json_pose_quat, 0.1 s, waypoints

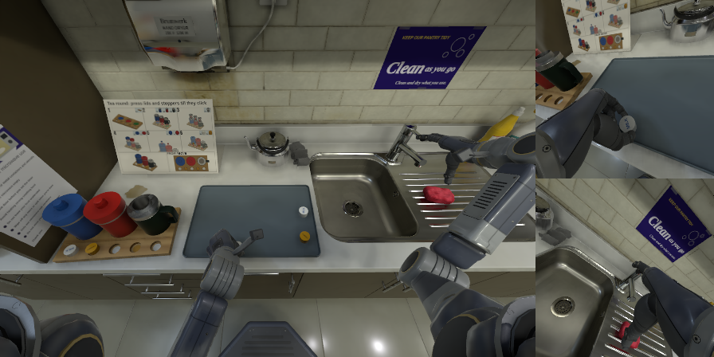R 540 -485 223, 21 0 -98, 98 1 21, 96, tips -12 -11 117, 26 138 102, 4 140 113, -16 134 108, -36 121 88. L 370 97 32, 22 -26 -94, -77 -64 0, 16, tips 15 -24 124, 15 -67 125, 7 -43 66, -10 -40 59, -21 -40 53. Base. Head 0 49. Camera 111 -2 651, 66 0 -75, 0 -100 0
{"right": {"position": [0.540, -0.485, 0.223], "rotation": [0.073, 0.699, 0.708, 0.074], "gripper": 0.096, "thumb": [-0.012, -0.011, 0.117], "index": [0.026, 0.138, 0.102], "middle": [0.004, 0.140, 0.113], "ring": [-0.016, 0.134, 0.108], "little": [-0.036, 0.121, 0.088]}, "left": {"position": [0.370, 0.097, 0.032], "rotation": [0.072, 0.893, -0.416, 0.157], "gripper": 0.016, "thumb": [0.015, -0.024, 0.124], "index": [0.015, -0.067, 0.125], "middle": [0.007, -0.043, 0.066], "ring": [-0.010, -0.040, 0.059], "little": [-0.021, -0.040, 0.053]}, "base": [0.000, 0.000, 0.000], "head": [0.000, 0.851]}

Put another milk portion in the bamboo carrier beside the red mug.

{"right": {"position": [0.540, -0.484, 0.223], "rotation": [0.072, 0.697, 0.710, 0.072], "gripper": 0.095, "index": [0.025, 0.139, 0.102], "middle": [0.003, 0.139, 0.114], "ring": [-0.015, 0.133, 0.108]}, "left": {"position": [0.370, 0.107, 0.052], "gripper": 0.001, "thumb": [0.016, -0.038, 0.121], "index": [0.017, -0.053, 0.121], "middle": [0.007, -0.043, 0.064], "ring": [-0.010, -0.041, 0.057]}, "head": [0.001, 0.846]}
